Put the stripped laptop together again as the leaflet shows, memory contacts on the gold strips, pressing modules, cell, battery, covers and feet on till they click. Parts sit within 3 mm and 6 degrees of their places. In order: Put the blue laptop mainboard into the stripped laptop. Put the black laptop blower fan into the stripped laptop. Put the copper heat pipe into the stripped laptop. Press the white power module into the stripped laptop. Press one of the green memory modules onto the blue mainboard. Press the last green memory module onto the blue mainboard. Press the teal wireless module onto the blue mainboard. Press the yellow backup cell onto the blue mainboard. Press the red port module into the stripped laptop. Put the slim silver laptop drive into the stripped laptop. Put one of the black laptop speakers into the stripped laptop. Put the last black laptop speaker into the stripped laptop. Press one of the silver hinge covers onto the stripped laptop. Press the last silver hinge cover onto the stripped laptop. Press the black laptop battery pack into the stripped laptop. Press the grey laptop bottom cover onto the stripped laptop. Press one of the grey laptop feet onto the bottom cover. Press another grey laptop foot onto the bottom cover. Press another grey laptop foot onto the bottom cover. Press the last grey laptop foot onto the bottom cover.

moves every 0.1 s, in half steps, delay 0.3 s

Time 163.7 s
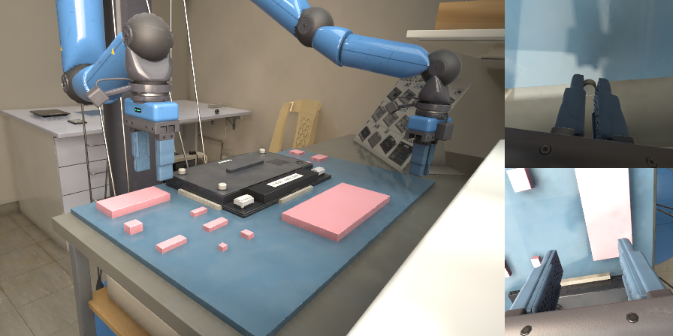C518 R459555400500600500425500566060e407520456 L601560435500600500583500556014e541480484

L439490523
L419496532
L404500540
L392500544
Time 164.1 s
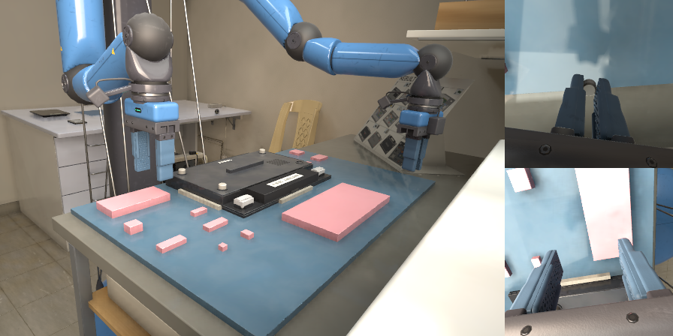C518 R459555400500600500425500566060e407520456 L595557437501600500583500556014e536489488

L383500546
L381502547
L381502547
L383502546
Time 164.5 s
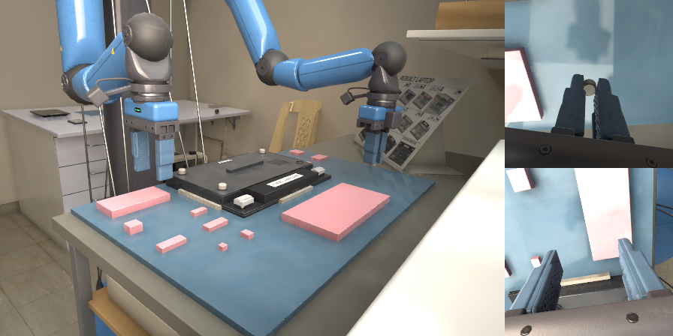C518 R459555400500600500425500566060e407520456 L574557446501600500583499556014e518506499

L393502543
L409500537
L437500527
L464502514
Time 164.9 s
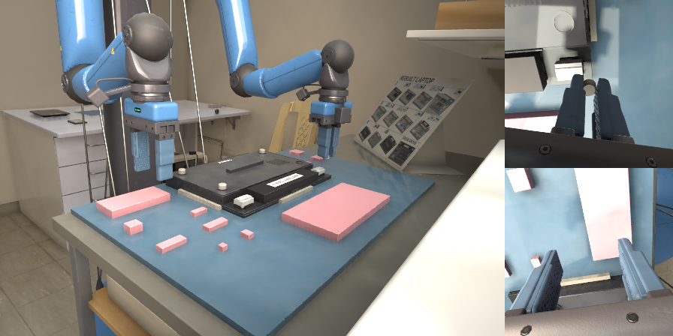C518 R459555400500600500425500566060e407520456 L548557456501600500583499556014e500517513

L486502504
L496500501
hold
hold
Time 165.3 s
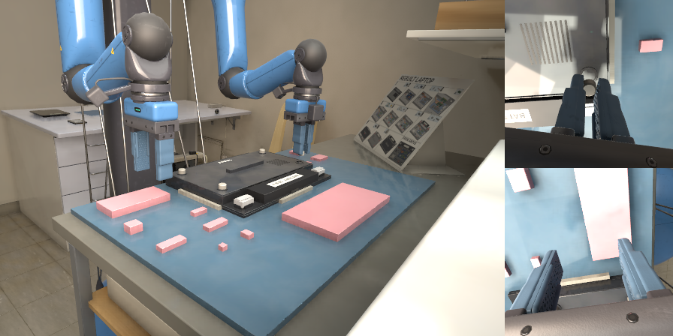C518 R459555400500600500425500566060e407520456 L536557460501600500583500556014e490520522

hold
L500502500
L502504501
L502508501
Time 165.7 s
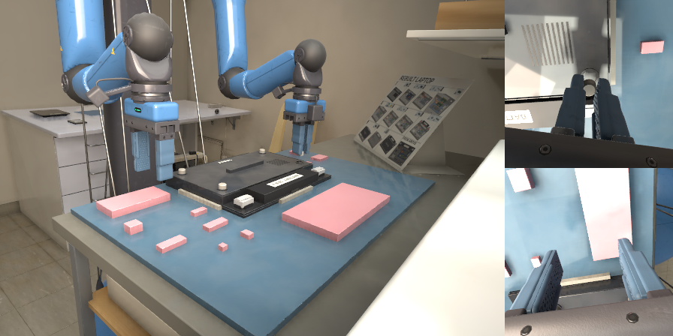C518 R459555400500600500425500566060e407520456 L536557460500600500583500556014e490520522

L499512502
L499512502
L499510502
L500510500
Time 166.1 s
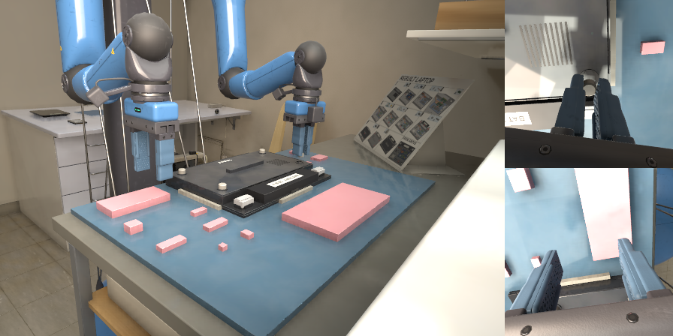C518 R459555400500600500425500566060e407520456 L536558460500600500583500556014e490520522

L500512500
L500512500
L500512500
L500514500
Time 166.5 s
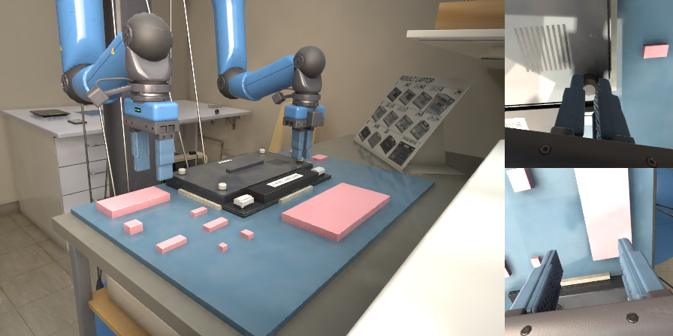C518 R459555400500600500425500566060e407520456 L536561460500600500583500556014e490520523

L500516500
R502500499 L500510500
L500504500
L500502500
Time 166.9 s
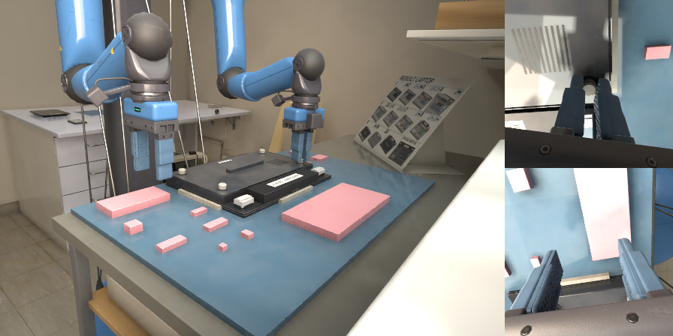C518 R459555400500600500425500566060e407520456 L536562460501600500583499556014e490520523

hold
hold
L500500500
hold
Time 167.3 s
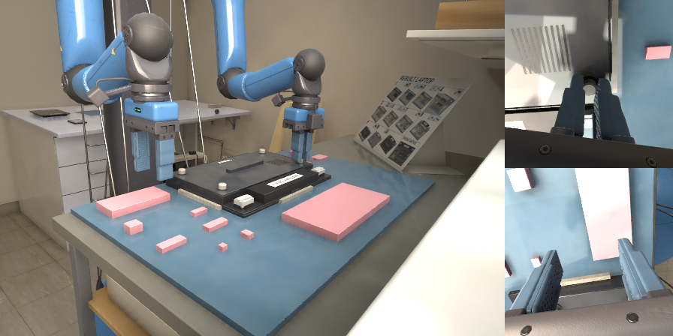C518 R459555400500600500425500566060e407520456 L536562460500600500583500556014e489520523

hold
hold
L500500500500500500510
L500500500500500500508
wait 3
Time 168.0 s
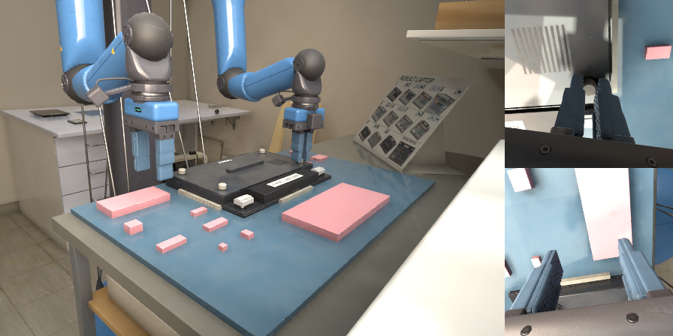C518 R459555400500600500425500566060e407520456 L536562460500600500583500556014e490520523

L500494500
L501486502500500500538
L511476512
L523468526
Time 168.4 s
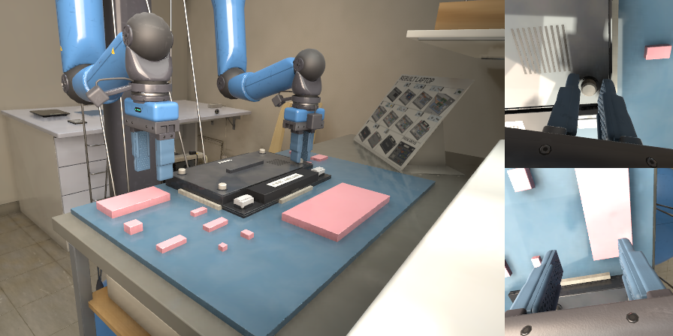C518 R459555400500600500425500566060e407520456 L536562460500600500583500556022e490520523

L540474546
L556488563
L559498568
L554500563
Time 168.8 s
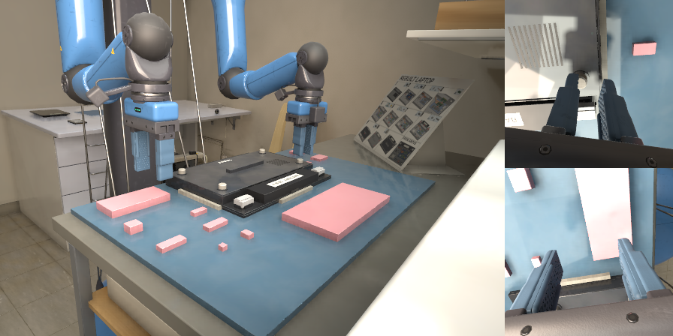C518 R459555400500600500425500566060e407520456 L539557463500600500583500556030e490520523

L539500543
L522500523
hold
L502498501
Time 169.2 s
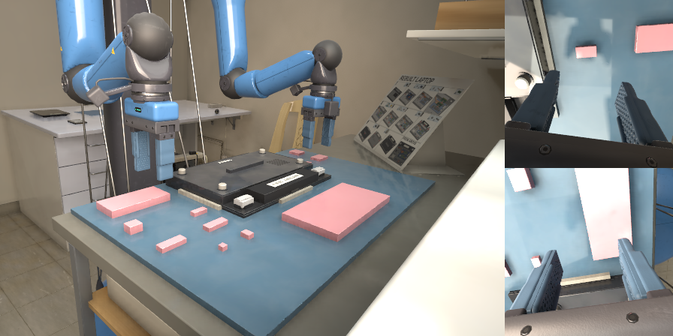C518 R459555400500600500425500566060e407520456 L551556477500600500583500556060e491520525

hold
hold
hold
hold
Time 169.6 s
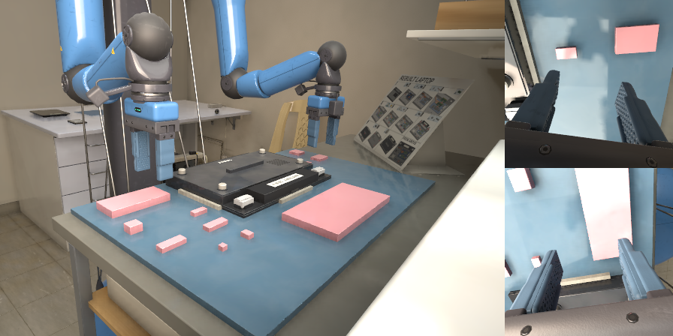C518 R459555400500600500425500566060e407520456 L553556480500600500583500556060e492520526

hold
hold
hold
hold
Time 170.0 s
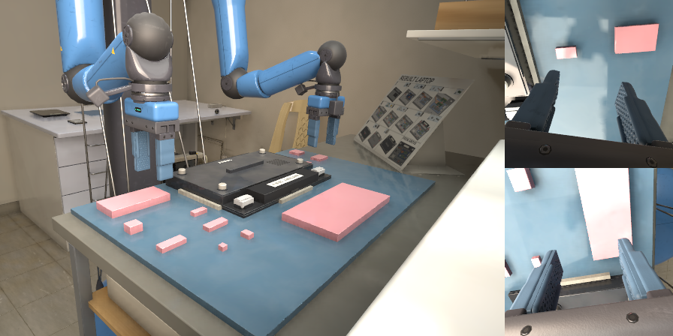C518 R459555400500600500425500566060e407520456 L554556480500600500583500556060e492520526

hold
hold
hold
hold
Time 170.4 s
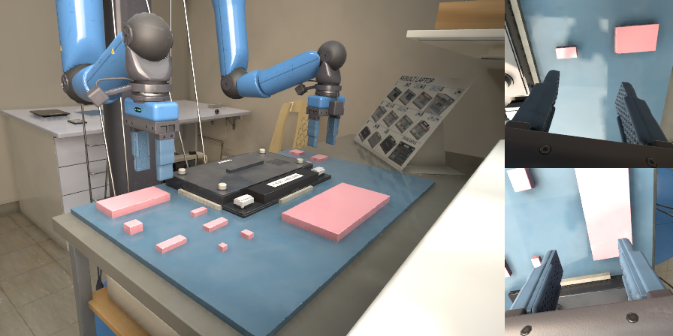C518 R459555400500600500425500566060e407520456 L554556480500600500583500556060e492520526

done
